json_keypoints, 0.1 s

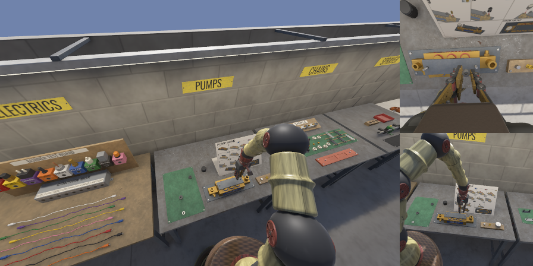R 572 -57 152, -1 1 -100, 35 -94 -1, 20. Base. Camera 62 196 1058, 72 5 -69, 7 -100 0
{"arm": {"points": [572.6, -57.7, 272.0, 565.0, -38.2, 152.2, 579.0, -75.2, 151.8]}, "base": [0.0, 0.0, 0.000]}

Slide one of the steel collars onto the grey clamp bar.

{"arm": {"points": [583.2, -86.9, 256.3, 576.4, -70.0, 136.3, 589.3, -104.1, 136.3]}}
